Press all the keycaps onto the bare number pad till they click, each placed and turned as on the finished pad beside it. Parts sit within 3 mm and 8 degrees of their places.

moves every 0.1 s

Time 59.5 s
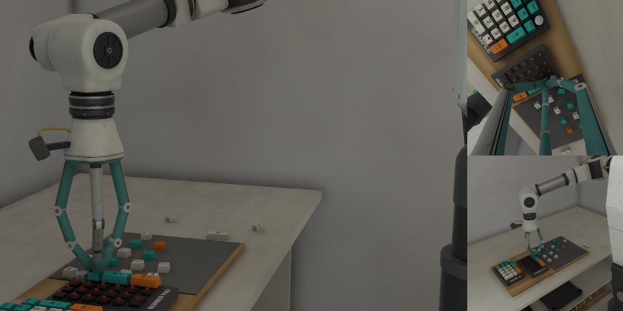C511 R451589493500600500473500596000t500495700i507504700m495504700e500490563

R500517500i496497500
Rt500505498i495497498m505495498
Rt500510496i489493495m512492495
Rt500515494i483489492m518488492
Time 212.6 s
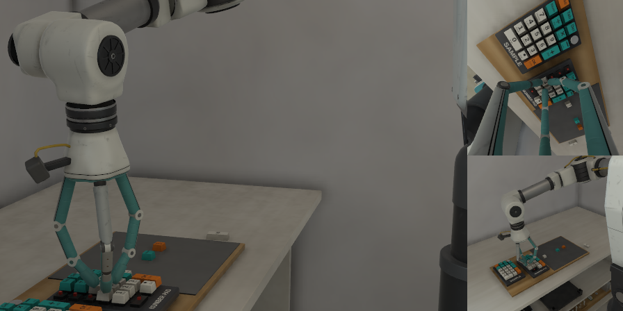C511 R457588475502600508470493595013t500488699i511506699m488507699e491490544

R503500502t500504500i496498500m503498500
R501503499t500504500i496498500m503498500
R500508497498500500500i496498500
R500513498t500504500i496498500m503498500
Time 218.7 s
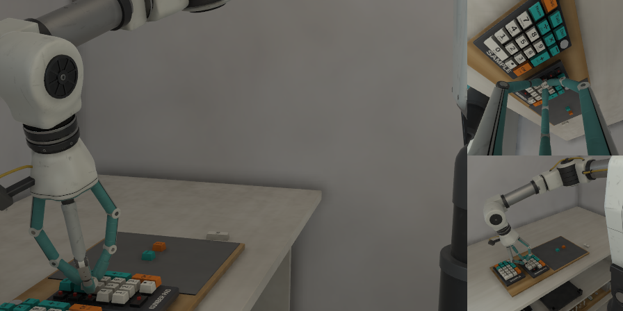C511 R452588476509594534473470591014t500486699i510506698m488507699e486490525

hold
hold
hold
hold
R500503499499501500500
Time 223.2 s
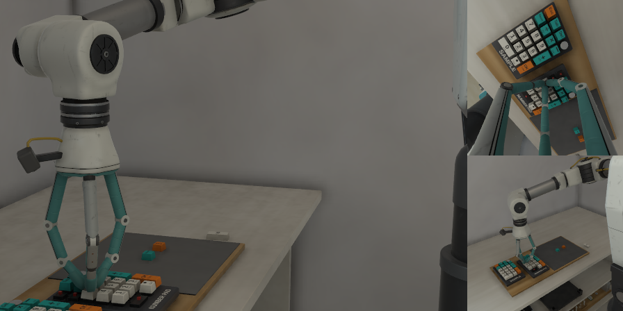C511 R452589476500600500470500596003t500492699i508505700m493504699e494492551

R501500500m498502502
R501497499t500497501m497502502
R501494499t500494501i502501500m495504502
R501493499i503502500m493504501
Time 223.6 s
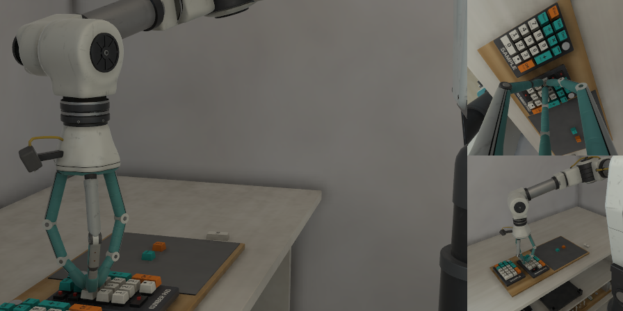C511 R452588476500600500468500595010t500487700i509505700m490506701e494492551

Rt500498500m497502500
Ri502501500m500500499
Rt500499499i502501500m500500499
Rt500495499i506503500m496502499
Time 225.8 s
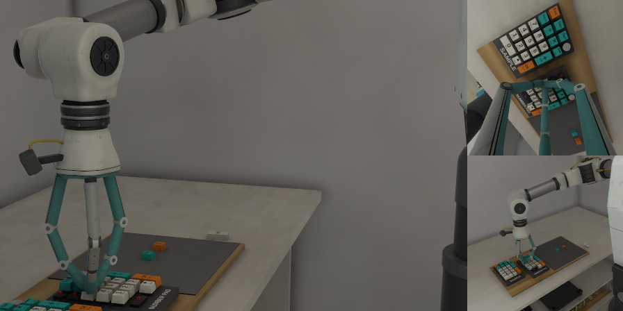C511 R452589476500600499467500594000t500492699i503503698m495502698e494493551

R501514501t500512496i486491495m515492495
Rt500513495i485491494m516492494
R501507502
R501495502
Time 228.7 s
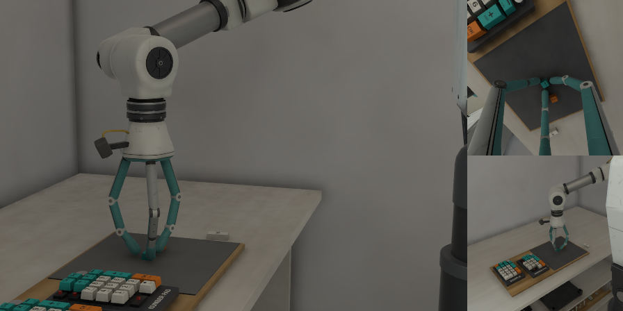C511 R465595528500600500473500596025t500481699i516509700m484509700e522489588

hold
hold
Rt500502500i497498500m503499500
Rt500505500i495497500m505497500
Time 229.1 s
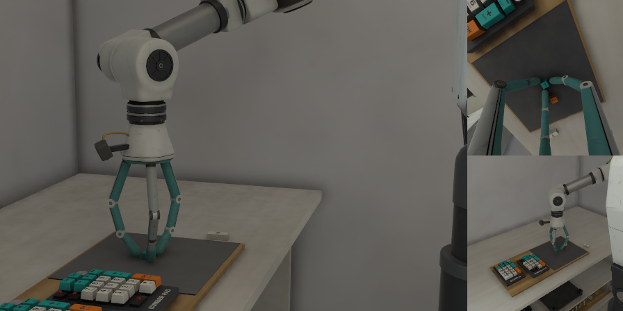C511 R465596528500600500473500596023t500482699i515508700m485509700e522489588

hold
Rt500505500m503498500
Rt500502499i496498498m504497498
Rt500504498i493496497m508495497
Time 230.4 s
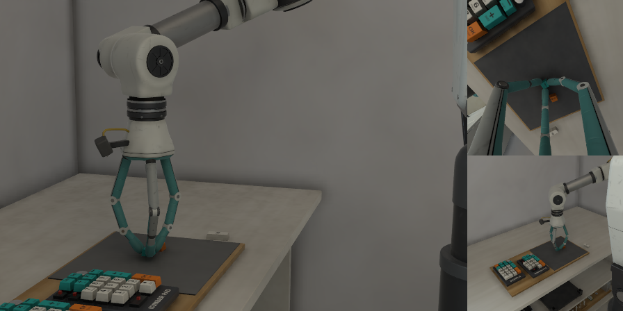C511 R465593528500600500473500596014t500485699i511506699m488507699e522488588

R487482462506500498500
R480486442509500497500
R475486430512501497500
R474488423513501496500
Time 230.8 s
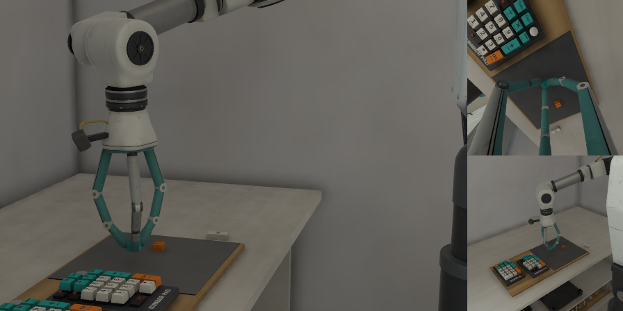C511 R460588514503600508473493596014t500485699i511506699m488507699e508487576

R474492421514501496500
R474496421514501497500
R475499423513501497500
R478501432511500498500
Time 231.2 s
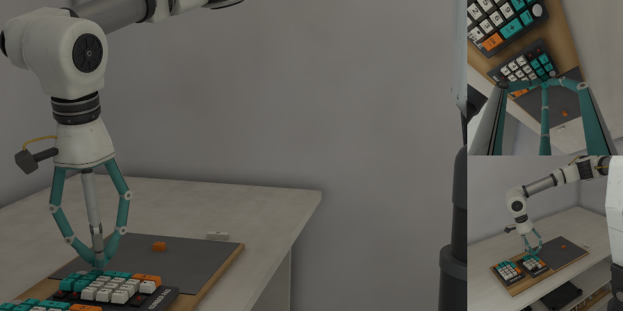C511 R451586491507597523473480594014t500485699i511506699m488507699e491489546

R483504445509500498500
R490503465i496498499m505495498
R496502482
hold
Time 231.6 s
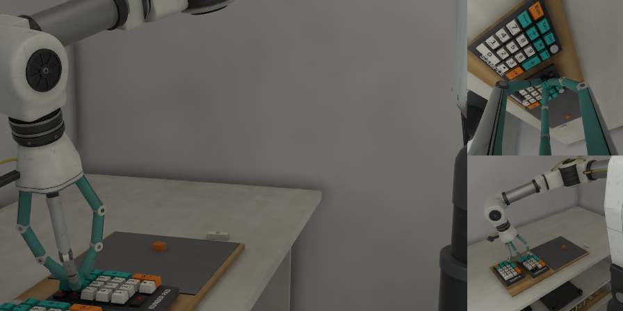C511 R447587477510595531473473592014t500485699i511506699m488507699e486490526

hold
hold
hold
hold
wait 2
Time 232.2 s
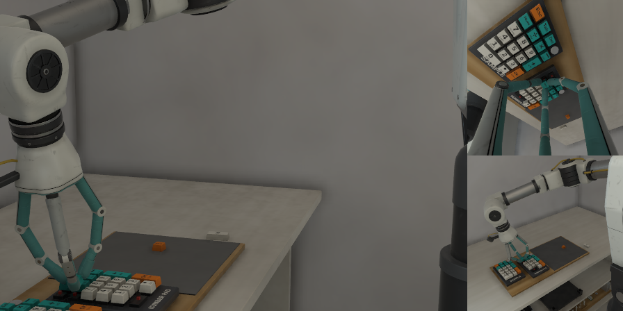C511 R447587477509595530473473592014t500485699i511506699m488507699e486491526

R499504499501501498500
R499508499502501497500
R499510499
R500508499502501498500
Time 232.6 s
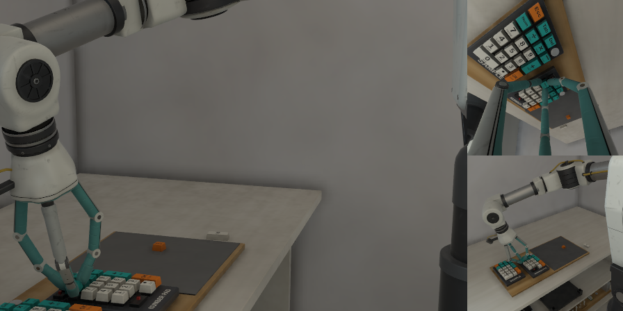C511 R446590477512594532473472592014t500485699i511506699m488507699e486492523

R501504499505500498500
R501502499508500498500t500503499i497499499m504496498
Rt500501500i499500500m501499500
R501500499505500499500t500499500i501500500m499500500
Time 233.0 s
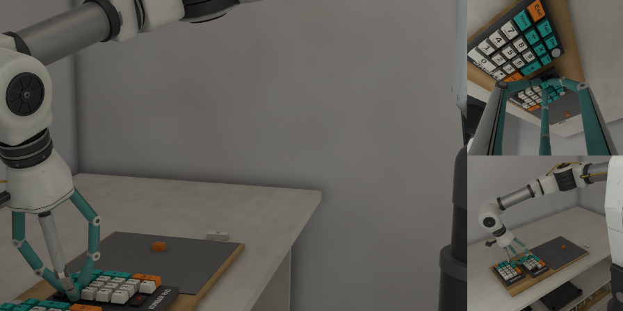C511 R446591477514592538472467590015t500485699i511506700m487507700e486493518

R501499500502500500500i501501500m499501500
Rt500498500i502501500m498501500
Rt500498500i502502500m497502500
Rt500498500i502501500
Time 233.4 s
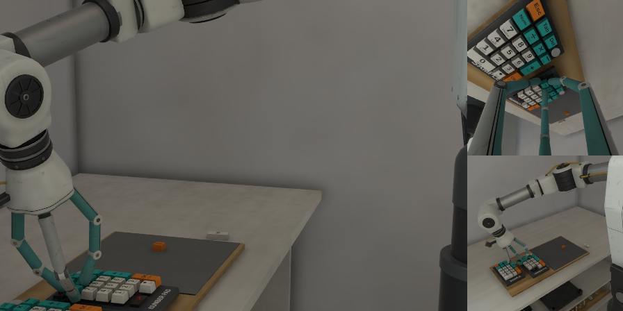C511 R447591477514591539472466590020t500482699i513507700m486508699e486493517

Rm497502500
Rt500501500i503502500
Rt500501500
Rt500500501
Rt500499500
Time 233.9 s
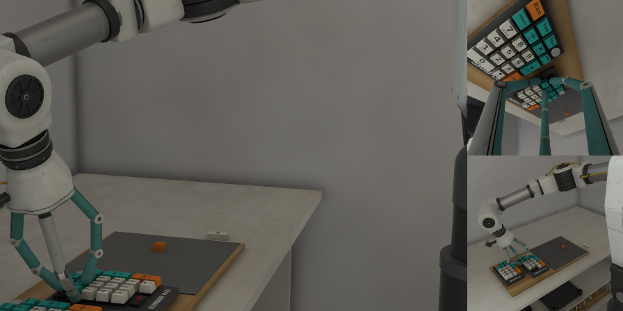C511 R447591477514591539472466590024t500481699i516509699m483509699e486493517

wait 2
R501493499
R501487500499500501500t500502500i498499500m502499500
R502487502489500504500t500504500i496498500m504498500
R504491506478500508500m504498500
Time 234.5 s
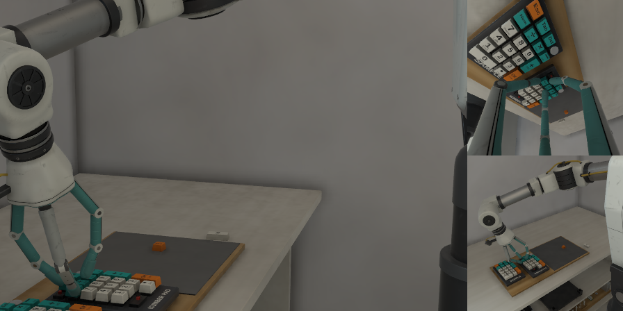C511 R447588477513592536473468591021t500483699i514508700m485508699e486491520

R505495509470500511500t500504500i496497500m504498500
R506497510467500511500t500504500i496497500m504498500
R505498506475500508500t500504500i496497500m504498500
R503500502t500504500i495498500m504498500
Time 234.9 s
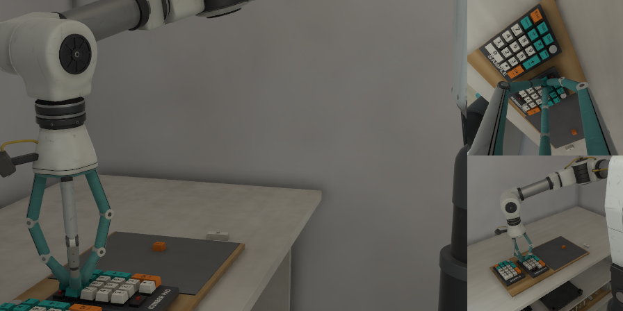C511 R447588478502600505475496597009t500488699i509505700m490506699e492492547

R501503499t500504500i495498500m504498500
R500507497t500504500i495498500m504498500
R501512498t500504500i496497500m504498500
R501516499t500504500m504498500
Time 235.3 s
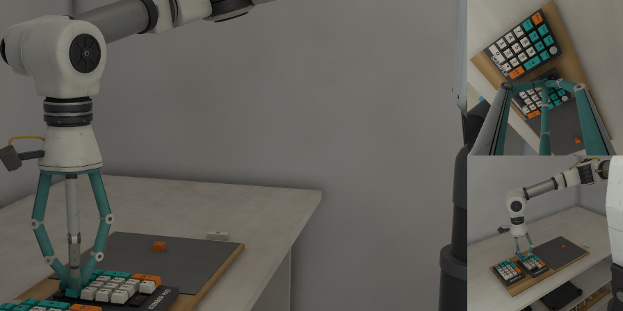C511 R447589478500600500475500597001t500493699i504504699m494504699e494493550

R502517499500500500500t500504500m504498500
Rt500504500
hold
hold
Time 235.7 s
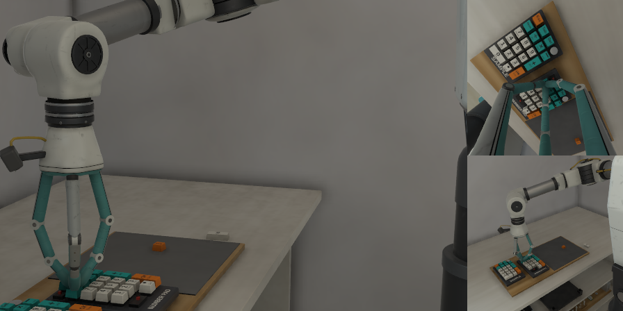C511 R447589477500600499475501597000t500495700i504504699m494505699e494494550

R501504500
R502494503501499499500t500501500i499497500m501498500
R507492517501492500500t500498500i503499500m498500500
R514492534501484500500t500491500i508503500m493503500
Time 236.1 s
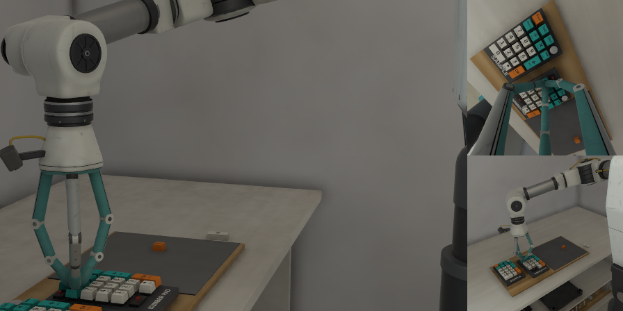C511 R447588479500600500473500596001t500494700i505504700m493504700e494493551

R521494552500476500500t500488500i511506500m490506500
R524496563500471500500t500489500i510506500e530487555
R526498569500468500500
R526500570500467500500
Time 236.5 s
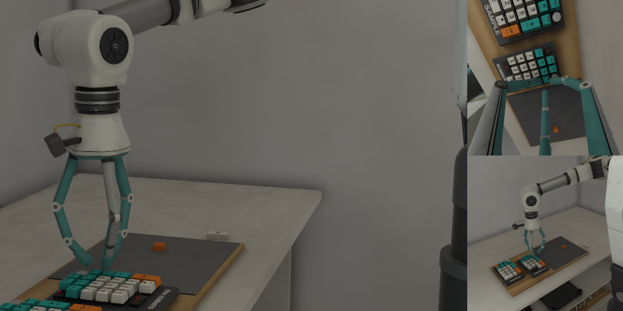C511 R454587497500600500446500584025t500481700i516509700m484509700e502489568

R527506570501467499500
R526512570501467499500
R527512571501466499500
R526508569500467500500
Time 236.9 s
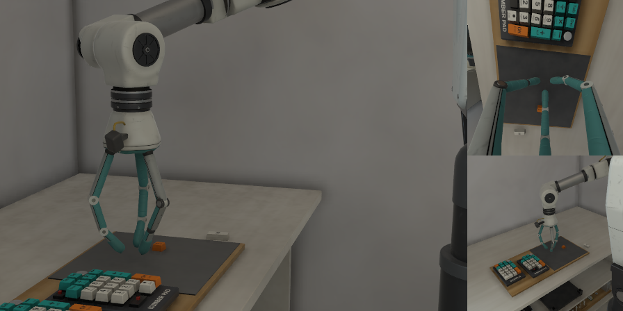C511 R462590520500600500420500559026t500481700i517510700m483510700e516487584

R523505561500471500500
R519505549500477500500
R513504530501485499500
R506502515
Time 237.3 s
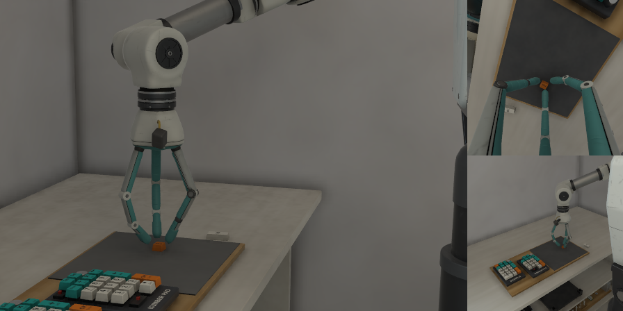C511 R468592538500600500406500535026t500481700i517510700m483510700e529486594

R502500504
hold
hold
hold
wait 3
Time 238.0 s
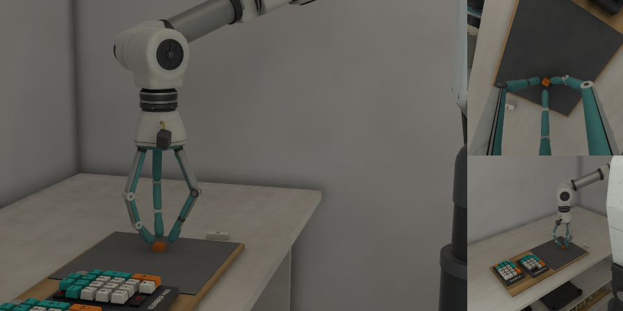C511 R469592539500600500405500532026t500481700i517510700m483510700e529486594

hold
R500504499500499501500
R500508499
R500510499
R501507499499499500500
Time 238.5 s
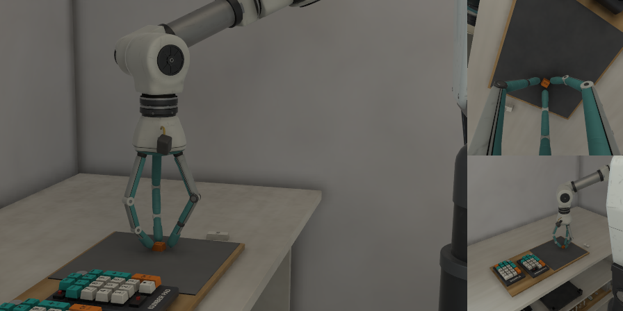C511 R468595539500600500405500532026t500481700i517510700m483510700e529487594

R501504499
hold
hold
Rt500504500i497498500m503498500
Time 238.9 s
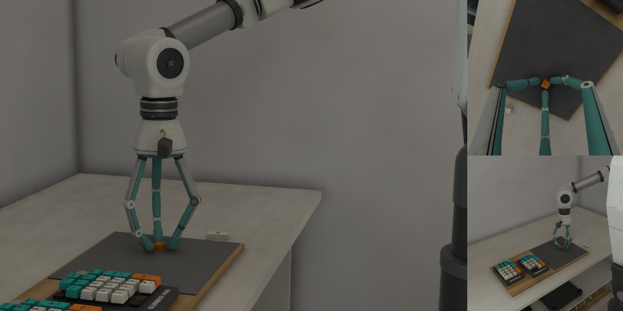C511 R468596539500600499405500531026t500481700i517510700m483510700e529487594

Rt500506500i495497500m505497500
Rt500506500m505497500
Rt500503499i497498499m504498499
Rt500505498i493496497m507496497
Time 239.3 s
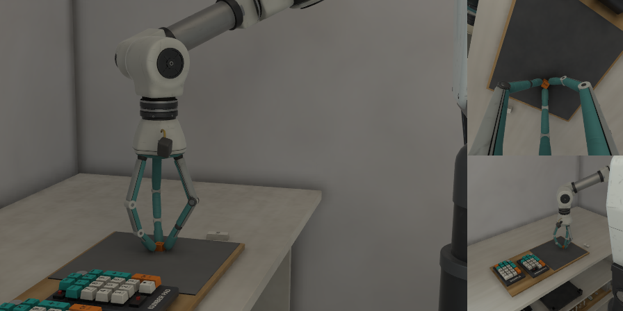C511 R468596539500600499405500531016t500487699i513507700m487507700e529487594

Rt500501499i497499499m502499499
Rm503499499
Rt500504499i493497498m508497498
Rm509496497
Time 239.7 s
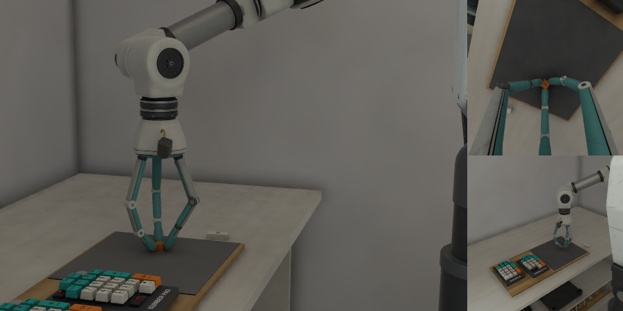C511 R468596539500600499405500531014t500488699i513507699m488506700e529487594

Rm508496497
Rt500504499
R501492498i492496498
R501480498i492497497m507497498e502489503
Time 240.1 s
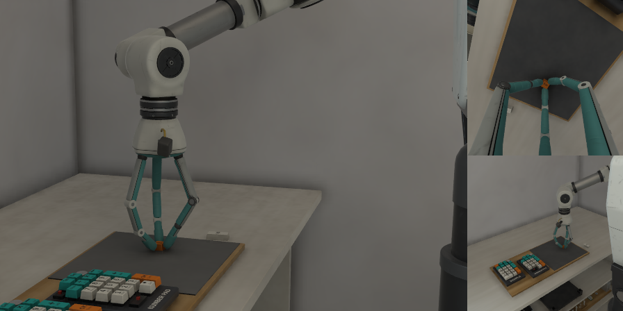C511 R468595539500600499405500531013t500488699i513506700m488506699e529487594

R496475490501506499500
R489480475501518496500
R479489456501530493500
R472495442502541491500
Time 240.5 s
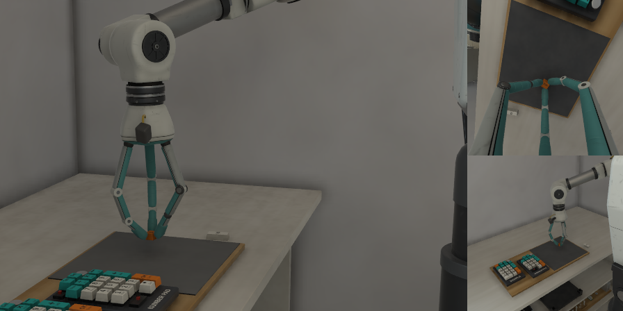C511 R464589531504600499413504550013t500488699i512507699m488506700e524485590

R468495433504546490500
R467491430505549490500
R466489428506550490500
R466491428508551490500
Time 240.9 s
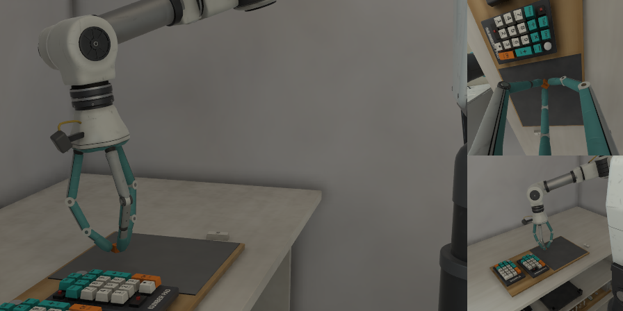C511 R454587509516599500452508587013t500488699i512507699m488506700e506489572

R467495428509550490500
R467498428511550490500
R470501434511546491500
R474504444511539492500
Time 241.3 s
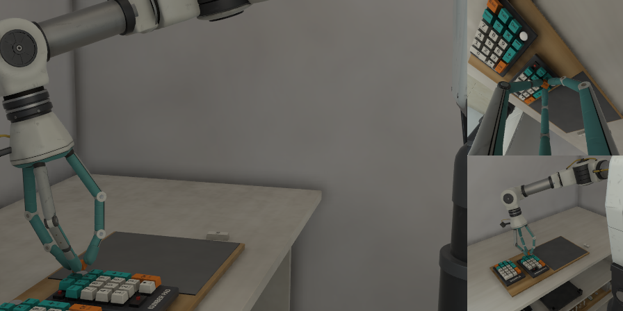C511 R445587487528596499504500600013t500488699i512507699m488506700e492493546

R482504459508528495500
R490503476505516497500
hold
Rm509497497
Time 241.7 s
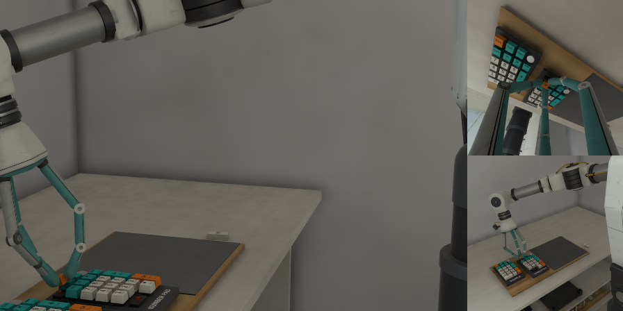C511 R441588479532595499523493597013t500488699i512507699m488506700e488495530

hold
hold
hold
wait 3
R500502499501502500500
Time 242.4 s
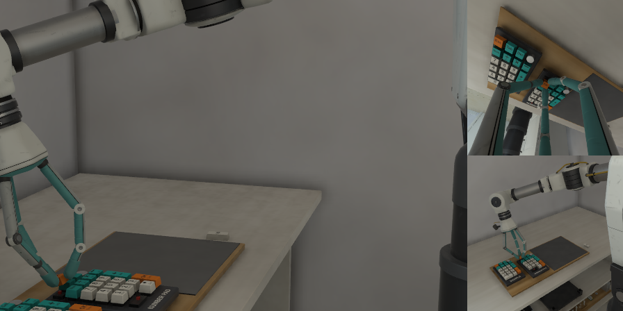C511 R441588479531595499523493597013t500488699i513507699m488507700e488495530

R500505498502503499500
R500507498502503499500
R500507498
R500505499501501497500
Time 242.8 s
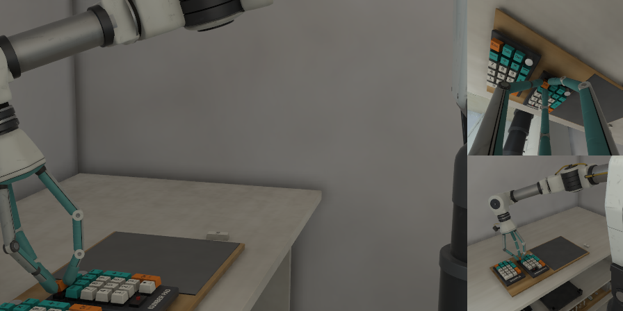C511 R441590479532595500525491596013t500488699i513507699m488507700e488496528

R500503500501501494500t500503499i494498498m506498498
R501501499500500494500t500501500i498499500m502499500
R501499498500500496500t500499500i501500500m499500500
R502499499t500498500i501501500m499501500
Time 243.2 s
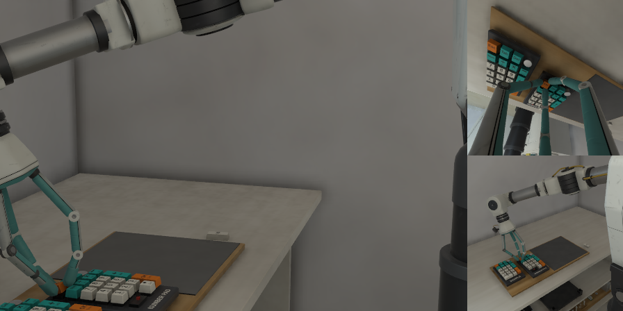C511 R441591479538593500525490596015t500488699i514507700m488507700e488498522

Rt500498500i501501500m498501500
Rt500497500i501501500m497501500
Rt500497500i502502499m495502500
Rm494503501
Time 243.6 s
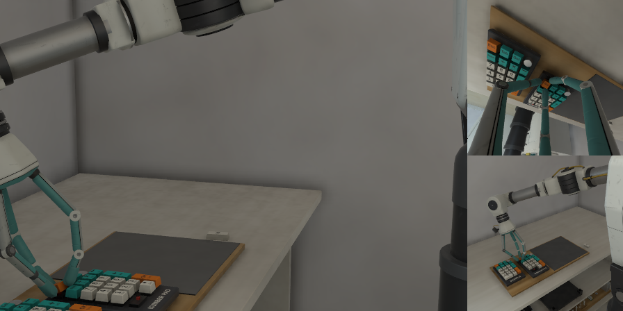C511 R441591479538592500525490596020t500484699i516509699m488508699e488498522

Rm494503501
Ri500499500m493503501
Rm493503502
Rt500499500i499499501m496502501
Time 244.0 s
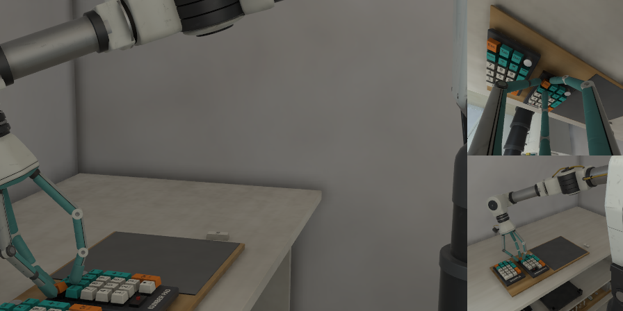C511 R441591479538592500525490596025t500483699i516508699m481511700e488498522

Rt500498500i499501500m501500500
Ri500501500m503499499
Ri500501500
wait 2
R503499498
R505499498
hold
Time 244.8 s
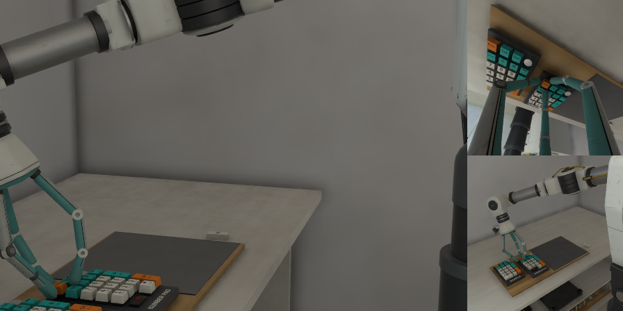C511 R441591479538592500525490596025t500482699i516510699m483510699e488498523

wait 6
Ri499500500
hold
hold
R501492499
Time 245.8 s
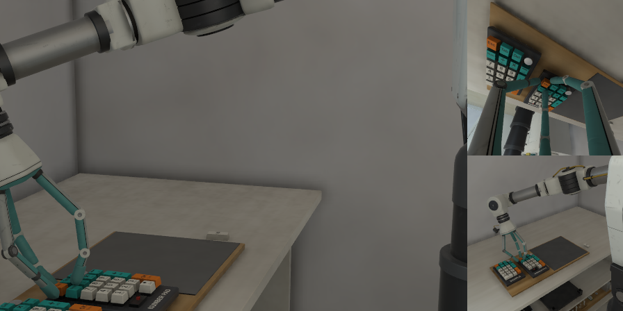C511 R442591479538593500525490596025t500482699i517510700m483510699e488498523

R501486499500500501500t500502500m502499500
R503485499500500509500t500504500i499500500m504498500
R505489500500500518500e504481550
R508494501500500526500t500504500i501500500m504498500
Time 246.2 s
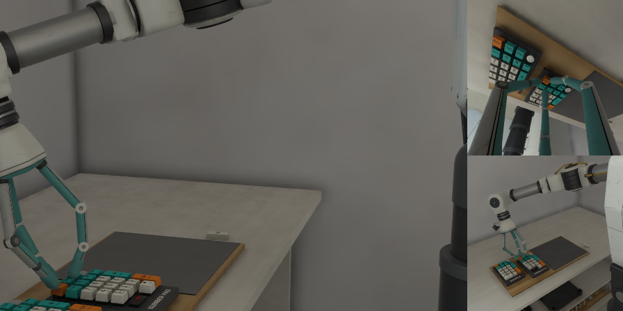C511 R442588479531595500526491596020t500485699i516510700m487508699e488495531

R510497501500500531500t500504500m504498500
R509499498499500526500t500504500m503498500
R507500497499500517500t500504500m503498500
R504502497t500504500m503498500
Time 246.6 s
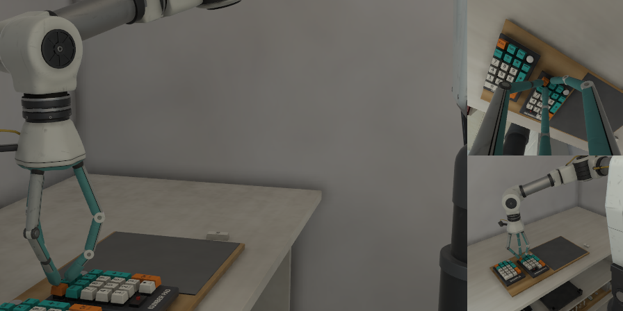C511 R442588479502600500527499596014t500490699i517510700m490506699e491488547

R502506498t500504500m503498500
R501511498t500504500m504498500
R501515498t500504500m504498500
R501515499t500499500m502498501
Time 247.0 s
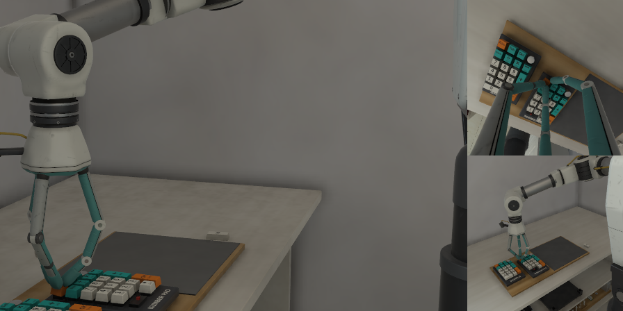C511 R442589479499600500527501596008t500495699i517510700m496504698e492489548

hold
R501514501
Rt500498501
Rt500498501
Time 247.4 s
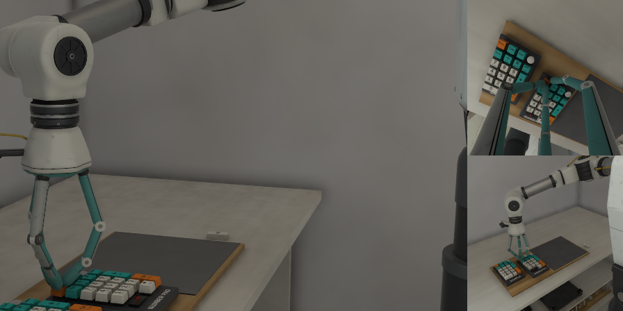C511 R442590479499600499528501596008t500494698i517510700m496504697e492489547

hold
R501510500
R501499500t500501500i495498499m500499501
R503490503501502499500t500502499i493496498m502498500
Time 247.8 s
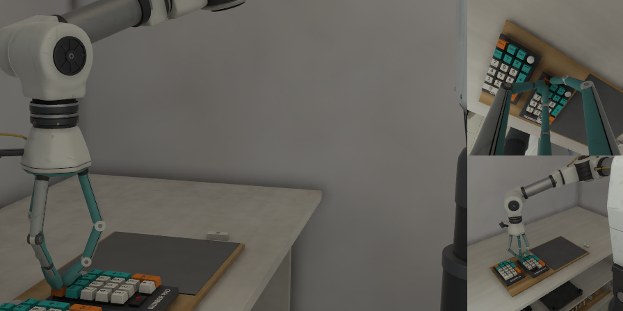C511 R442589479500600500527500596007t500493699i515509699m496503698e492489547

R511489518500509500500t500498500i495497499m498500501
R522490535500517500500t500492500i501501500m492504501
R532493554500526500500t500488501i505503501m488506501
R537497564500531500500t500490501i505503501
